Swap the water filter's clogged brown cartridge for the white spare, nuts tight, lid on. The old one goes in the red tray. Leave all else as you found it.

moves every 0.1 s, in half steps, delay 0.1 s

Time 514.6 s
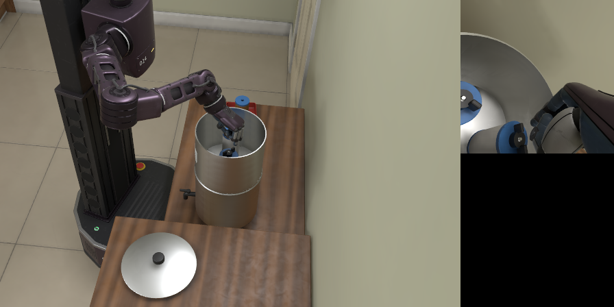C548 R514779514495598480597500476000t518537567i512553608m505536562r492534555l481532551e444721484

Ri501491498
Ri501494498
hold
Ri500501500
Ri500501501
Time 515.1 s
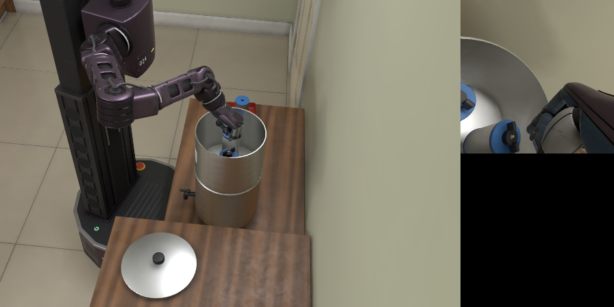C548 R514777514495598480597500476000t518537567i515539604m505536562r492534555l481532551e443720484

Rt500500502i499504501m500500501
Rt499499513i499516504m500501510
Rt497486531i500529504m499508527
Rt495462534i503537501m499532539
Rt496455521i504534496m500550531l501501499
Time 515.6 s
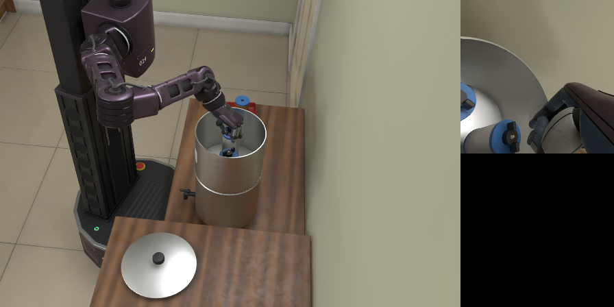C548 R514777514495598480597500476000t517535582i514555608m505537574r492534555l481532551e443720484

Ri505522496m501539515
Rt499484499i504511497m502525502
Rt500494499
hold
hold
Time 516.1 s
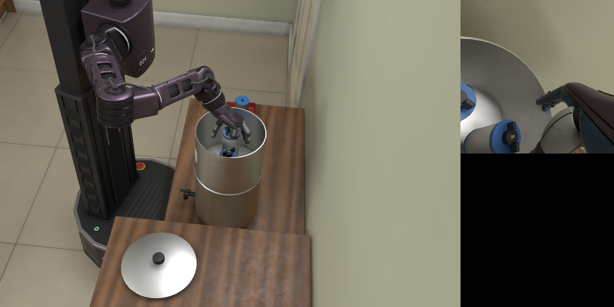C548 R514777514495598480597500476081t513490603i520587605m505588606r492534555l482533550e443720484

R497474497t500511501i500488500m500488500e489484501
R491454489500502500500t500516501m500488500e472466499
R472454462501510498500t499514501i500490500m500489500e446472492
R453468435503520497500t499511500i500492500m500489500e421500481
R440484416505526497500t500510500m500493499e406524477
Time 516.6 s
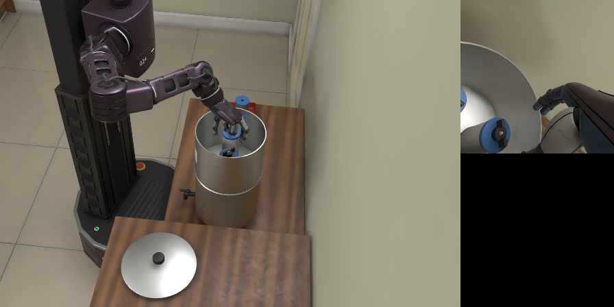C548 R511770510495598480596500473060t513504605i520575605m505577605r492534555l482533550e438716484

R437494411505528497500t500504500i500497500m500497500
R437500411504528495500t501506500i500498500m500497500
R439504412504528495500t501521496i499490499m500489498r500501498l500500499
R439508412504528495500t500506499i500497499m500496499r499500500l500499500
R439514412505530497500t500493500i500502499m500502500r500500501l500500501
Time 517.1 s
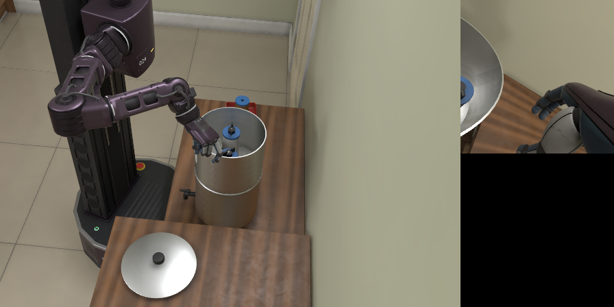C548 R495769488495599487587498451037t513517604i520567606m505567605r492534555l482533549e414726480

R439522412505532497500i501505500
R442528415505534497500m500503501
R445534420504536495500
R447544424504536495500
R450556430504532495500
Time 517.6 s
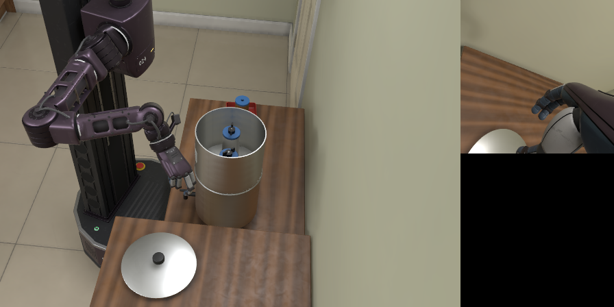C548 R479775466496600493569498428046t513511604i520569605m505569605r492534556l482533550e397737482

R453566435505526497500
R461578445503522497500
R468588454503520497500
R476598466503518497500
R484600476501518498500
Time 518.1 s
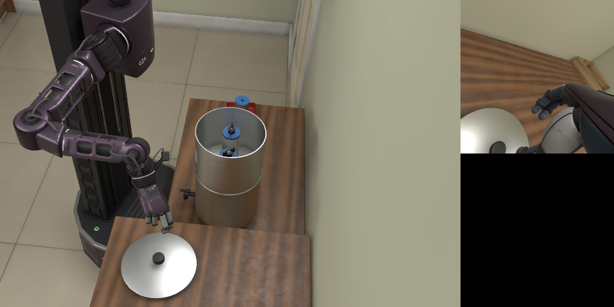C548 R468793450498600498551499414046t513510604i520569605m505569605r492534556l482533550e390742485

R492588488501514498500
R498570496501510498500
R499542502501506498500
R500516503
hold
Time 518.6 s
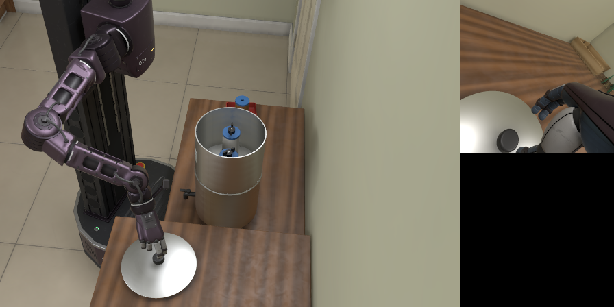C548 R465813446500600500541501409046t513510604i520569605m505569605r492534556l482533550e395741483

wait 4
R502498501
hold
hold
R502520501
R500542503
R500556503
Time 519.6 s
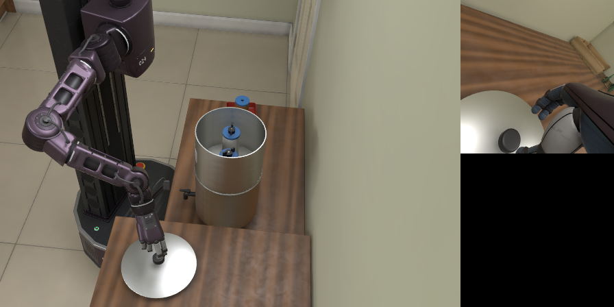C548 R466815446500600500541500409046t513510604i520569605m505569605r492534556l482533550e397741482

R500556503e529508494
R500550503
R500540503
R500522503e513508501
Re503508503
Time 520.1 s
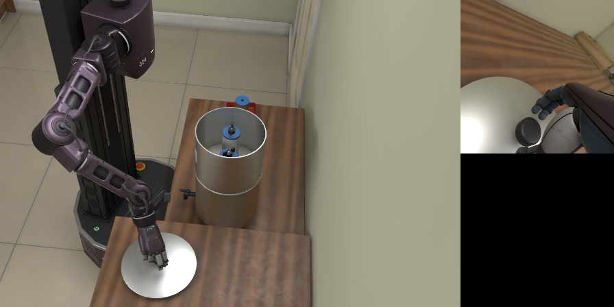C548 R465828446500600500541501409046t513510604i520569605m505569605r492534556l482533550e404742481

hold
hold
hold
R502500501t500513500i500488500m500488500
hold
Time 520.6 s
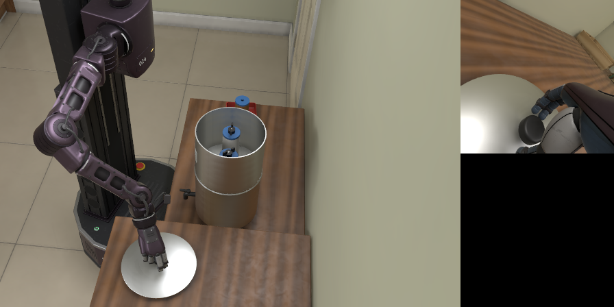C548 R465829446500600500541500409046t513510604i520569605m505569605r492534556l482533550e404743481

Rt500512500i500488500m500488500
Rt500501499i499500500m500500499
Rt501514496i499495498m500495497r500500498l500500498
Rt502526491i498489497m499489495
Rt503530489i498486496m499486495r500500497l501500498
Rl501500498
Rt503530488i498483495m500484494r500500498
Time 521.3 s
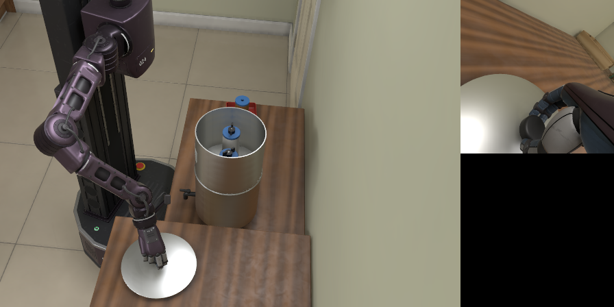C548 R465829446500600500541500409026t513521604i520559605m505559605r492534553l482533548e404743481

Rr500500498l500500498
Rr500500498l500500498
hold
Ri498484495r500500498l500500498
R500494503
R500472503500496500500
R502444501498492499500r499501498l500501499
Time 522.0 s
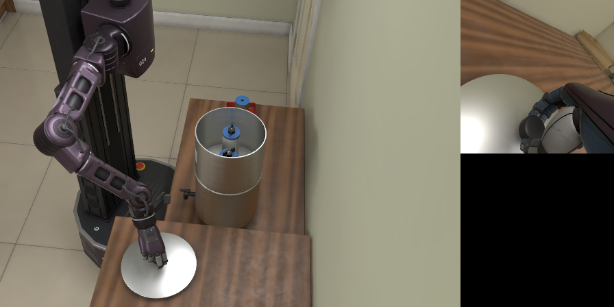C548 R465829446500600500541501409025t513521604i521558605m506559605r492534549l482533544e404743481

R502412501498488499500
R500390503500484500500
R502382507500480500500
R505382510500478500500
R510382516500478500500
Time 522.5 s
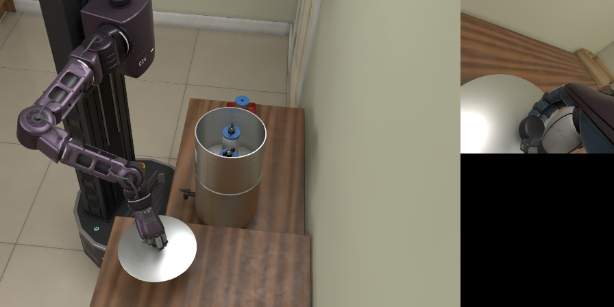C548 R466805447500600500552500415025t512521604i521558605m506559605r491534548l482534544e392741484

R516382524500478500500t504530488r500501499l500501499
R524388537500476500500
R529396546500474500500
R537406558502472501500
R542418568502468501500
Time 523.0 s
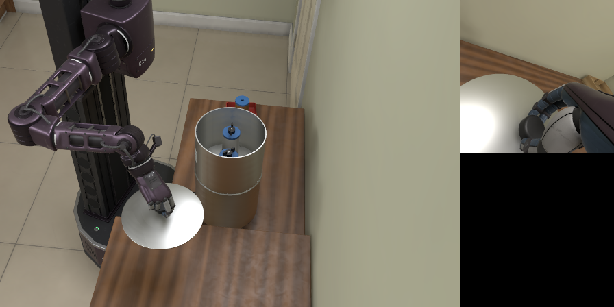C548 R471777455500600500569499428025t513521604i521558605m505558605r491535547l482535543e388739486

R548432579500464500500
R553444586500462500500
R556456591500462500500
R559468597500462500500
R561480601500464500500
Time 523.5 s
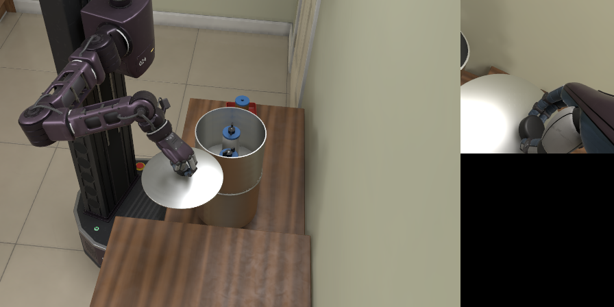C548 R484762475500600499588500453025t513521604i521558605m505558605r491535547l482535543e397736482

R561488601502466501500e563480489
R561494601503468500500e566474491
R561496604501468498500
R560498602500470500500
R560498602500470500500
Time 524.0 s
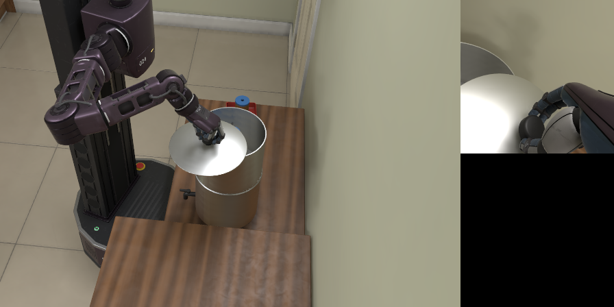C548 R500760501500600500598500481025t513521604i521558605m505558605r491535547l482535543e414731479

R560498602501470498500
R556502597501470498500
R543518575501476498500e566494512
R526532546500486500500e534500506
R510528522
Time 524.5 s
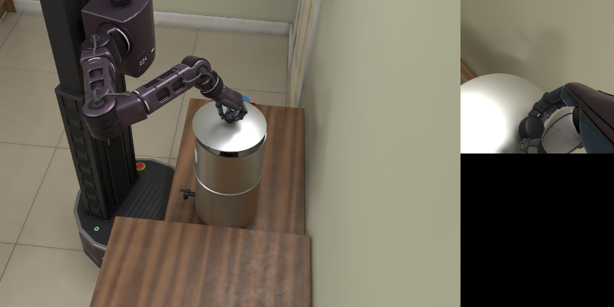C548 R514763523500600500600500505025t513521604i521558605m505558605r491535547l482535543e436727481

R502512507
hold
hold
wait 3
R497498503
hold
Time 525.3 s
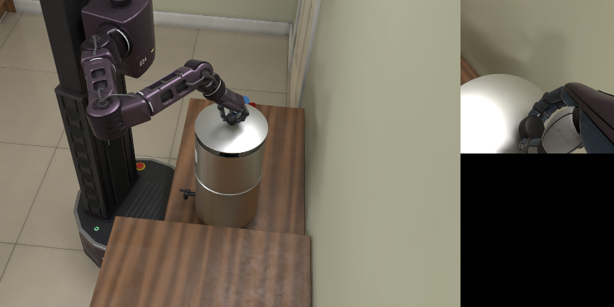C548 R514766524500600500600500506025t513521604i521558605m505558605r491535547l482535543e438727481

hold
hold
R499508504
R499518504500504500500
R497520503500508500500
R499514502501510498500i497483495m499485495r500501500
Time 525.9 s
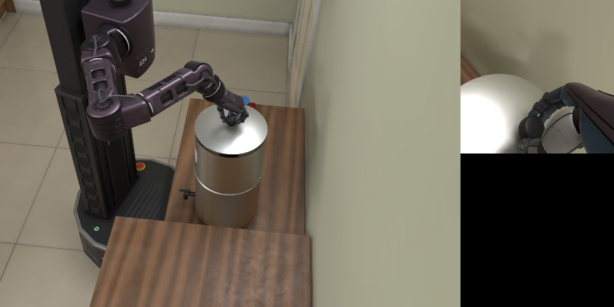C548 R514768524500600500600500505025t513521604i521558605m505558605r491535547l482535543e438728481

R500512503500512500500
R500510503500512500500
R499506504
hold
hold
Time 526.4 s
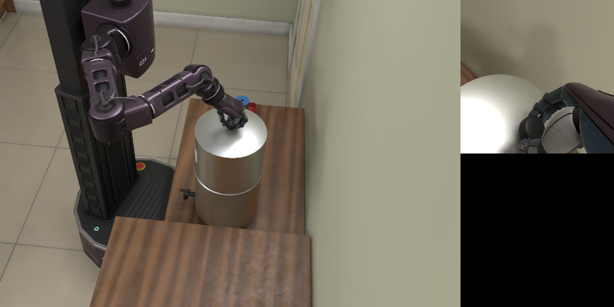C548 R514771524500600500600500496025t513520604i520558605m505558605r491536547l482535543e439730481

R499502502t503524492i498487496m500489496
Rt501508498i499496499m500496499
R499500502t500499500i500501500m500501500
R499498502t500497500i500503500m500503500
Rt500495500i500504500m500504500
R500494503t500483499i500516499m500516499r500499504l500499503
R500474503t500479500i500521500m500520500r500499503
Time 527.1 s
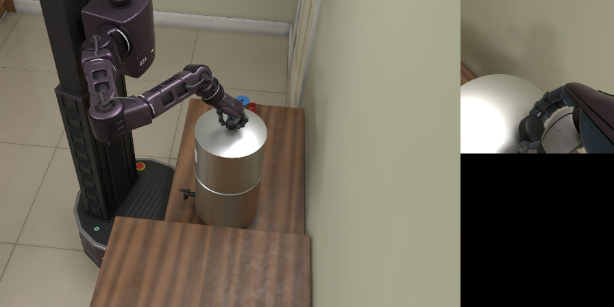C548 R514771524500600500600500497034t513516604i520563605m505563606r492536547l482535543e439730481

R497450503t500484500i500515500r500498505l501498505
R485422505t500493500m501507500r500500503l500500503
R469408505r500501503e475446505
R455420506r500500502l500500501e459440504
R450444509e455452503
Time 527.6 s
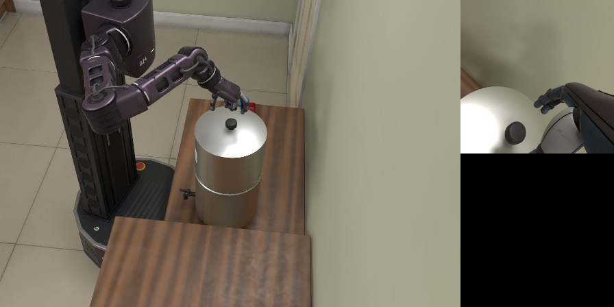C548 R510755524500600500600500497070t513498604i520581605m505581605r492535553l481534548e436723482

R465470507e468470504
R486488504r500500501l500500501e485484502
Rr500500501
R500500503
Rr500499501l501500501
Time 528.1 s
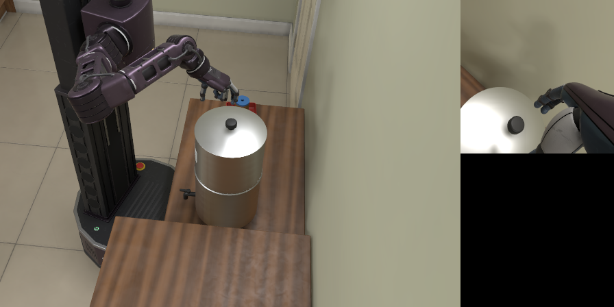C548 R504749525500600500600500497071t513498604i520581605m506581605r492534555l481533549e430715482

Rl501499501
hold
hold
hold
hold
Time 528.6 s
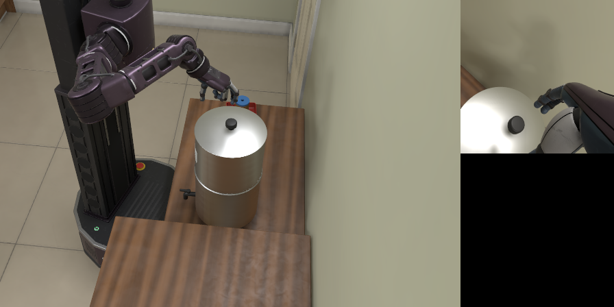C548 R504749525500600500600500497071t513498604i520581605m506581605r492533556l482533550e430715482

hold
hold
hold
hold
hold
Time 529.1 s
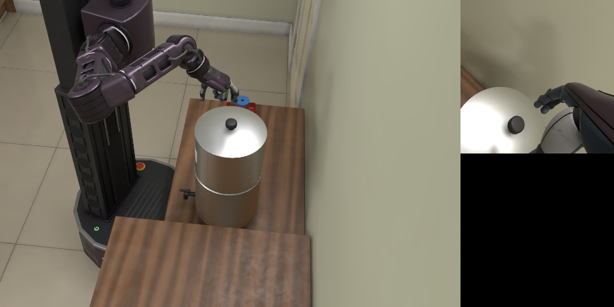C548 R504749525500600500600500497071t513498604i520581605m506581605r492533556l482533550e430715482

done
